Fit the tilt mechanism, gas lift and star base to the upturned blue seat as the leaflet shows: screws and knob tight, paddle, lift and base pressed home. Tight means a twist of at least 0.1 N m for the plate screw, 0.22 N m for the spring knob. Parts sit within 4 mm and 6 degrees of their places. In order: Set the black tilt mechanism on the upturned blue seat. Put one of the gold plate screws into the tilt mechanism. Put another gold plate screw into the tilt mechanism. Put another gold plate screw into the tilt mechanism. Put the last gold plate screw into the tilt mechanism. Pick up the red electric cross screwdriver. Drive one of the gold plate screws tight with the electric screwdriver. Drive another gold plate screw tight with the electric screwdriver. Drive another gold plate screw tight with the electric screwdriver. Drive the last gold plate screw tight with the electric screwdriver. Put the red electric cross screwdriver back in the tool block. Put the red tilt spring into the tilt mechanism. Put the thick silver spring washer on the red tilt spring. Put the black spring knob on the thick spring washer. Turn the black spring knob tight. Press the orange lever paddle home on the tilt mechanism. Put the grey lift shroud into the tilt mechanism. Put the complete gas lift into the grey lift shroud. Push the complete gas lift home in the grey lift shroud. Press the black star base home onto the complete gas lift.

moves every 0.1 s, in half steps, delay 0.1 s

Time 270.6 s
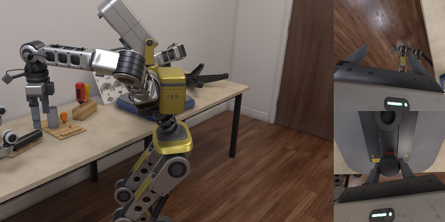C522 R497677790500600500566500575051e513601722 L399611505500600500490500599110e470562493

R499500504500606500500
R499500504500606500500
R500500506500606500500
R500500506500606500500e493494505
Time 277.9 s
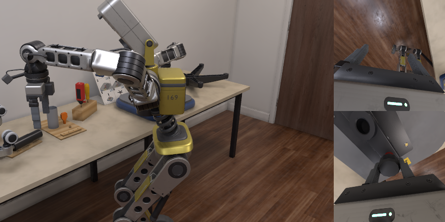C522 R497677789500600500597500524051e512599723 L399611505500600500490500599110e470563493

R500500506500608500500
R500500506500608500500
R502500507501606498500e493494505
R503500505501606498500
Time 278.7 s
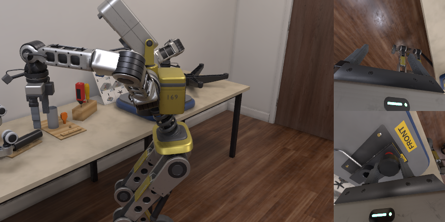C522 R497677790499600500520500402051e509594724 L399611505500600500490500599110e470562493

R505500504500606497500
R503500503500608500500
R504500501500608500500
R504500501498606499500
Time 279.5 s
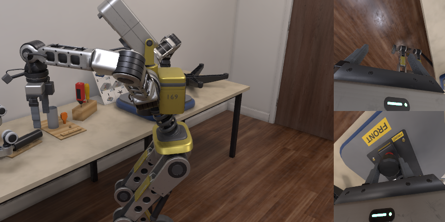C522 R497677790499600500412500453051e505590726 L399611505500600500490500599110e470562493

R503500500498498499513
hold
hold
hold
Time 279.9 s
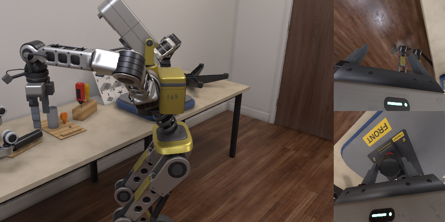C522 R497677790500600500412500453064e505590726 L399611505500600500490500599110e470562493

R500500500500492500500
R500500500500456500500
R500500500500416500500
R499500502500398500500e515516492
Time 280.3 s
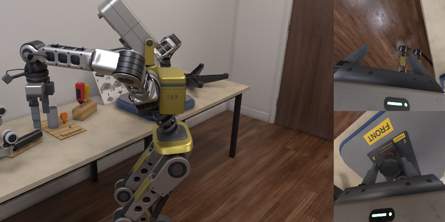C522 R497677790500600500425500434064e506591726 L399611505500600500490500599110e470562493

R500500500500394500500
R500500500500394500500
R500500500500394500500
R500500500500394500500e512518495
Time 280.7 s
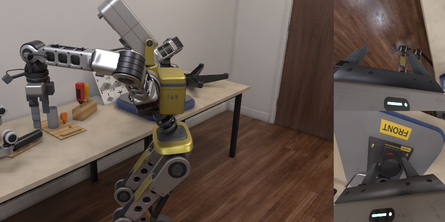C522 R497677790500600500496500400064e509594725 L399611505500600500490500599110e470562493

R500498500500394500500
R500500500500394500500
R498500499500394500500
R500500500500394500500
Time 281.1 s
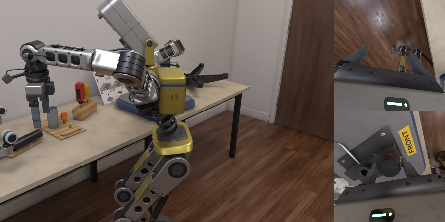C522 R497677790500600500569500428064e511597724 L399611505500600500490500599110e470563493

R500500500500394500500e508516497
R500500500500396500500
R500500500500396500500
R500500500500394500500
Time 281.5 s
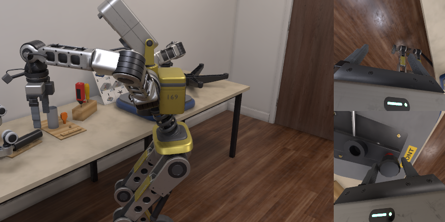C522 R497677790500600500600500499064e512600723 L399611505500600500490500599110e470562493

R500500500500394500500
R500500500500394500500e507514495
R500500500500394500500
R500500500500394500500
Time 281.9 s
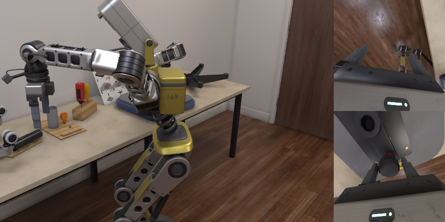C522 R497677790500600500570500571064e513602722 L399611505500600500490500599110e470562493

R500500500500394500500
R500500500500394500500
R500500500500394500500e503512500
R500500500500394500500
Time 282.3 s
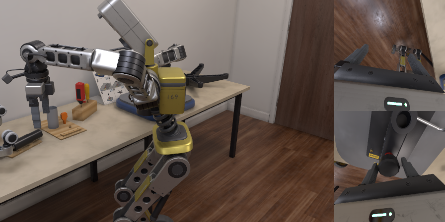C522 R497677790500600500497500600064e514604722 L399611505500600500490500599110e470562493

R500500500500394500500
R500498500500394500500
R500500500500402500500e502510501
R500500500500438500500
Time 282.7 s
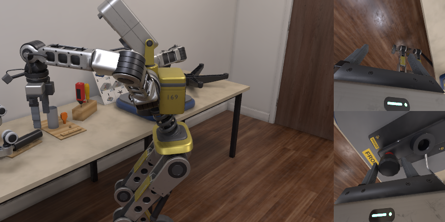C522 R497676790500600500426500568064e514605722 L399611505500600500490500599110e470562493

hold
hold
hold
R500500500500500500484
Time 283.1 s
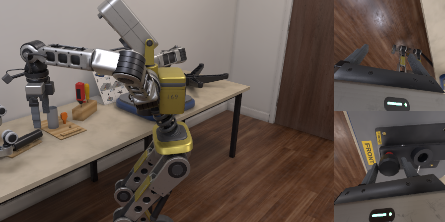C522 R497676790500600500415500553064e514605722 L399611505500600500490500599110e470562493

hold
hold
hold
R500500500500524500500
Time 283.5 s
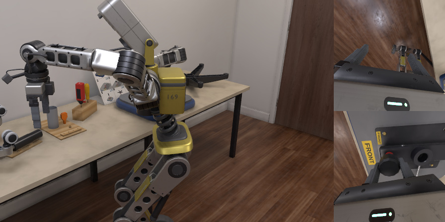C522 R497676790500600500415500553052e514605722 L399611505500600500490500599110e470562493

R500500500500568500500
R500500500500596500500
R500500500500604500500e499496502
R499500502500606500500
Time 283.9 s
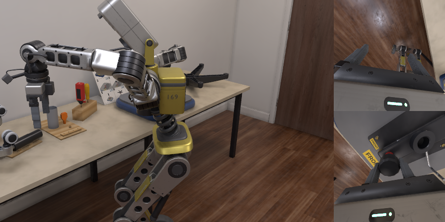C522 R497676790500600500463500593052e514604722 L399611505500600500490500599110e470563493

R499500502500606500500
R499500502500606500500e496496505
R499500502500606500500
R500500503500606500500
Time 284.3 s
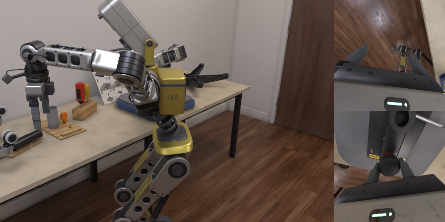C522 R497677790500600500541500591052e514603722 L399611505500600500490500599110e470563493

R499500504499606502500
R499500504499606502500e493494505
R499500504500606500500
R499500504500608500500
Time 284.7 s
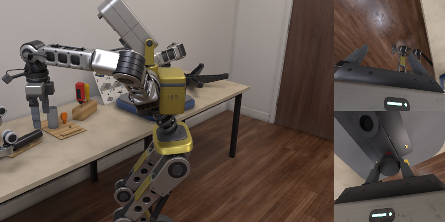C522 R497677789500600500594500534052e513600723 L399610505500600500490500599110e470562493

R500500506500608500500e493496505
R500500506500606500500
R500500506500606500500
R502500504501606498500
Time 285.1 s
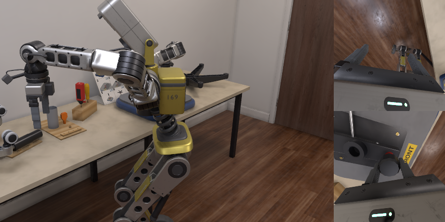C522 R497677789500600499590500455052e511598723 L399611505500600500490500599110e470562493

R503500505501606498500e495492503
R503500505501606498500
R503500505501606498500
R505500504501608498500
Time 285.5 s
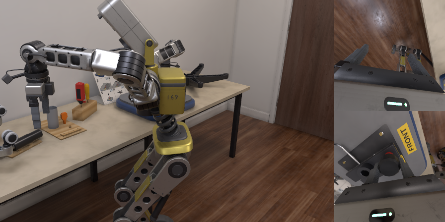C522 R497677790499600500530500405052e510596724 L399611505500600500490500599110e470563493

R505500504501608498500
R503500503500606497500e490490505
R503500503498606499500
R503500503500606500500
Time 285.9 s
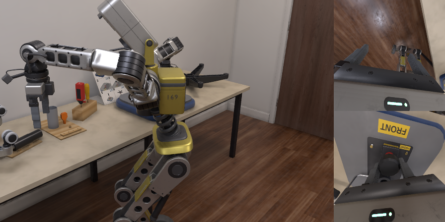C522 R497677790500600500452500412052e508593725 L399611505500600500490500599110e470562493

R504500501500606500500
R504500501500582500500
R503500500500540500500
hold
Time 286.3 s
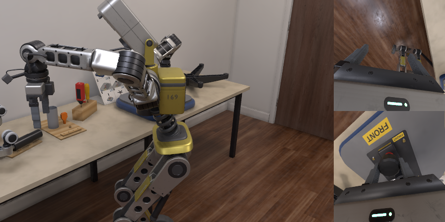C522 R497677790500600500412500452052e505590726 L399611505500600500490500599110e470562493

hold
R503500500500500500513
hold
hold
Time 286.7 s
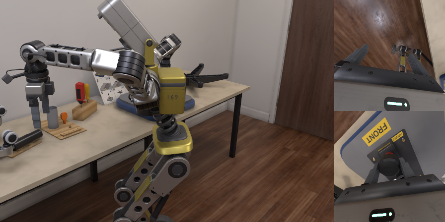C522 R497677790500600500412500453065e505590726 L399611505500600500490500599110e470562493

hold
R499500502500492500500
R499500502500454500500
R498500499500416500500e514516496
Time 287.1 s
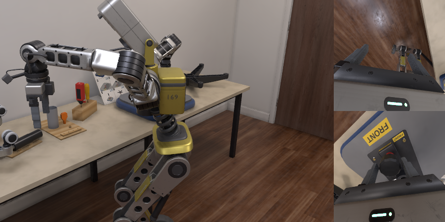C522 R497677790500600500420500440065e506590726 L399611505500600500490500599110e470562493

R500500500500398500500
R500500500500394500500
R500500500500394500500
R500500500500394500500e512518495
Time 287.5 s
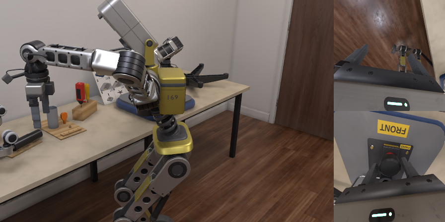C522 R497677790499600500486500401065e508594725 L399611505500600500490500599110e470563493

R500500500500394500500
R500500500501394498500
R500500500501394498500
R500500500500394500500
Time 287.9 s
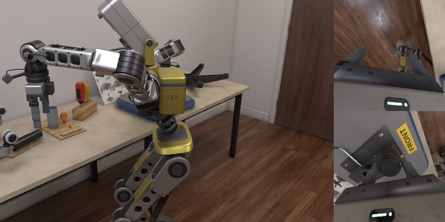C522 R497677790500600500561500421065e510596724 L399611505500600500490500599110e470562493

R500500500500394500500e510516495
R500500500500394500500
R500500500500394500500
R500500500500396500500
